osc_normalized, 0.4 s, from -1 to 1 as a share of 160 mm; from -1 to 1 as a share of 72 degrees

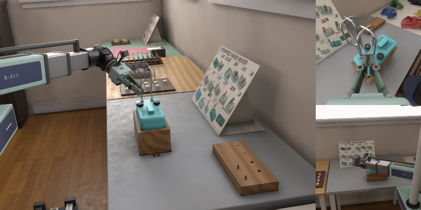R 569 362 180, 61 -60 -52, -70 -71 0, 4. Base. Camera 493 -791 562, 12 93 -36, 99 -14 -5

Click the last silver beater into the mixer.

[0.000, 0.000, 0.000, -0.001, 0.007, 0.001, 0.63, 0.000, 0.000, 0.000]
